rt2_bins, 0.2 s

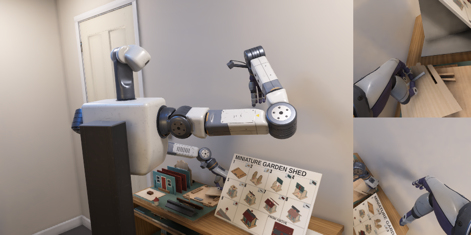R 395 -440 510, 0 0 -100, 100 0 0, 96, tips 15 -12 123, 21 106 124, 4 106 125, -13 107 122, -28 104 102. L 509 -259 32, 0 -3 -100, -10 99 -3, 0, tips 18 -35 105, 19 -53 107, 7 -44 64, -10 -42 58, -22 -42 52. Base. Camera -943 -630 668, 91 39 -15, 38 -92 -7

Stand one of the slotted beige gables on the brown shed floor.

0 128 128 128 128 128 128 0 128 128 128 128 128 128 128 128 128 128 128 128 128 128 128 128 128 132 128 128 128 255 129 126 127 129 130 127 128 128 128 128 128 128 128 128 128 128 128 128
